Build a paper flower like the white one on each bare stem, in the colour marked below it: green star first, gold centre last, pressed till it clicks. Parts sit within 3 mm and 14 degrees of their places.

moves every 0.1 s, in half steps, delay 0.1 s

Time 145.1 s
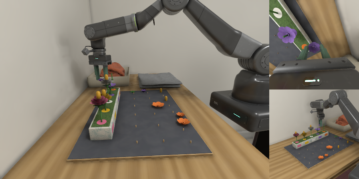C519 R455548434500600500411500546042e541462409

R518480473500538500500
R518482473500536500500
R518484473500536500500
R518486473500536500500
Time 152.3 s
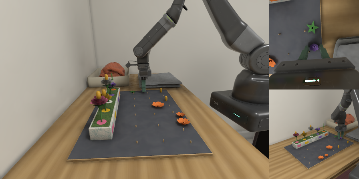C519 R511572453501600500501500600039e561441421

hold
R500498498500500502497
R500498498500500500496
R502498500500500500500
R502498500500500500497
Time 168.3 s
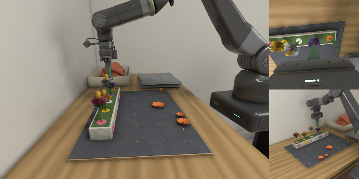C519 R469540414500600500498500600000e553446399

R522488528500510500500
R534508547500520500500
R543522564500526500540
R548532570500530500540
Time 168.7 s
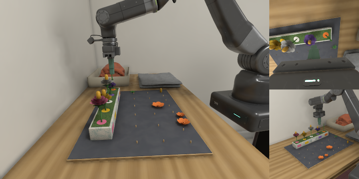C519 R473538420500600500507500600000e556443402

R552540573500532500540
R552548573500532500537
R548552570502532500500
R546556566502532500500
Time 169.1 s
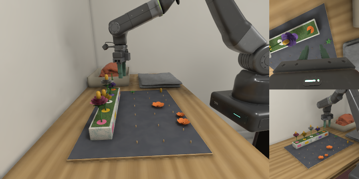C519 R484547436500600499530500595043e559441410

R545560562500530500500
R536560551500528500500
R527556536500526500500
R517540517502516500500
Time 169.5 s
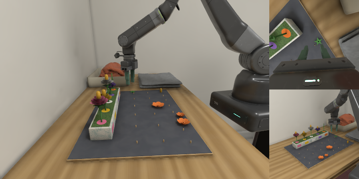C519 R493560450500600500551500586043e557443418

R506524505
R500510498
hold
hold
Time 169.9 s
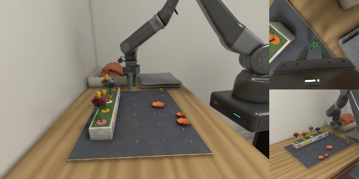C519 R494567452500600500557500582043e555446420

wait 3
R504514500
R504530500
R502534498
R502526498
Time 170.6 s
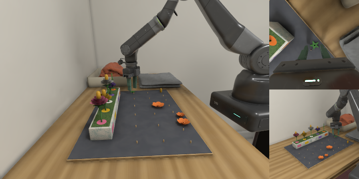C519 R495570453500600500557500582043e554448420

R502512498
hold
R502498498
R502498498500500502497
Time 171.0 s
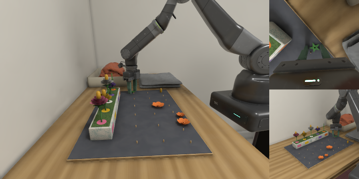C519 R495574453500600500557500582043e552450421

R502498500500500500496
R502498500500500500500
hold
R502498498500500500497
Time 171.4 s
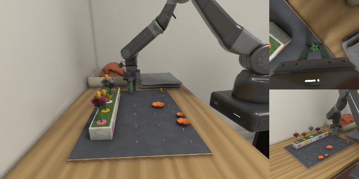C519 R495574453500600500557500582039e552450421

hold
R502498498500500500497
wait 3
R502492498
R502480498
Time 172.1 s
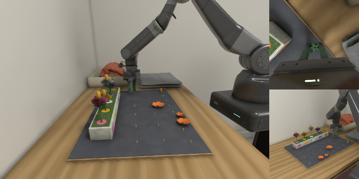C519 R495574453500600500557500582035e552450421

R496460496500494500500
R489438491500484500500
R477422482500476500500
R466416471500468500500
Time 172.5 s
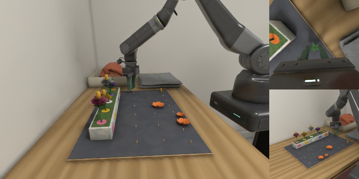C519 R493566452500600500552500585035e555446419

R457414464500464500500
R451416462500464500500
R447420461500464500500
R447424457500464500500
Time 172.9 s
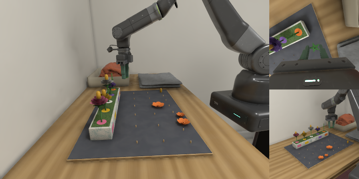C519 R484547445500600500529500596035e558442414

R445432457500466500500
R444440457500468502500
R455458466500476502500
R481478482
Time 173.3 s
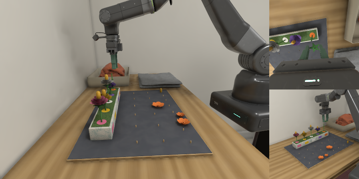C519 R471532436500600500503500600035e555444409

R498492496500498500500
hold
hold
hold
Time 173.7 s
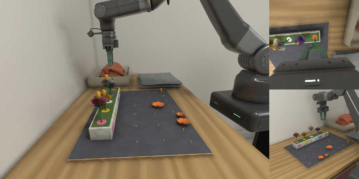C519 R469529434500600500498500600035e554445408

hold
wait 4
R502518502
R502536504
R502538502
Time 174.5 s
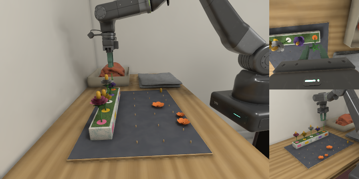C519 R469532434500600500498500600035e554445408

R502530500
R502516500
R502504500
hold
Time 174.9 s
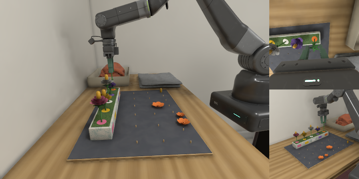C519 R468538435500600500498500600035e552447409

hold
R502502498
R502506498
R502506498
R502504498
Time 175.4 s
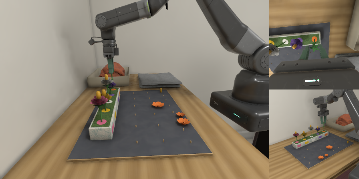C519 R468539435500600500498500600035e552448409

R502502498
R502504500
R502514500
R502524500
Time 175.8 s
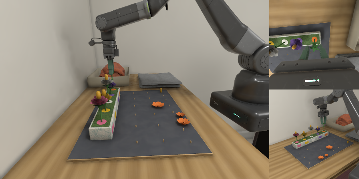C519 R468541435500600500498500600035e551448409

R502530498
R502532498500500500509
R502520498
hold
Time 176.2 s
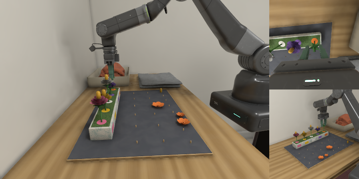C519 R468547435500600500498500600035e549450409

hold
R502498500
hold
hold
R502498498
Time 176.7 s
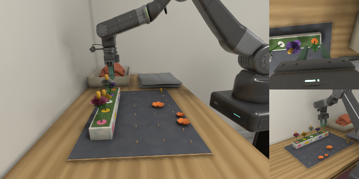C519 R469548435500600500498500600044e549450409

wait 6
R502486498
R504476498500500500520
R519476490
R536484479
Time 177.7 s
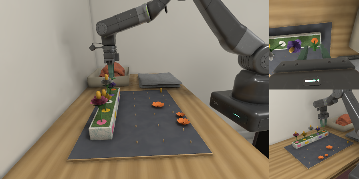C519 R469545434500600500498500600044e550449409

R557494467500498500500
R576504456500496500500
R587512451500494500500
R591518450500490500500
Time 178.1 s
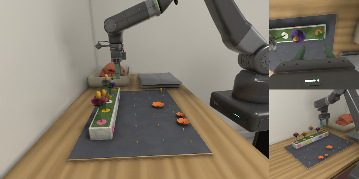C519 R480544428500600500497500600064e559441406

R591522450500490500500
R589526449500490500500
R587530449500488498500
R587532451498488498500
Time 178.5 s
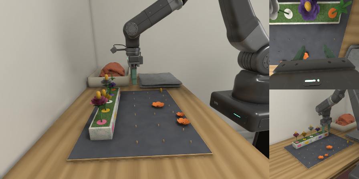C519 R500549417499600500489500599064e570432400

R584538453498490500500
R580544455500490500500
R570548460500490500500
R557548469500490500500
